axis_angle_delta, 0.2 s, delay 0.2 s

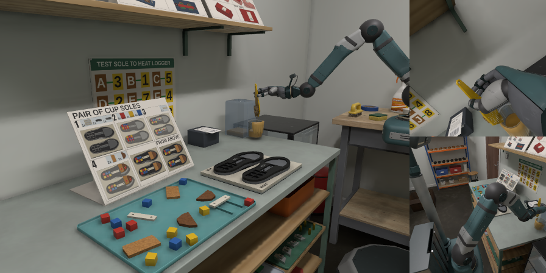R 702 241 240, 56 80 -23, 82 -57 3, 16, tips 15 31 124, 23 62 125, 6 63 125. Base. Camera -62 1590 422, 62 -75 -25, -77 -64 0

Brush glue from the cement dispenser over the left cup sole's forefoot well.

position: -5.0 11.2 -2.0; rotation: -0.74 0.22 0.64 20.5; gripper: 0.1; thumb: 0.1 2.3 -0.9; index: -0.1 -0.9 -0.3; middle: -0.1 -1.3 -0.6
base: 0.0 0.0 0.0
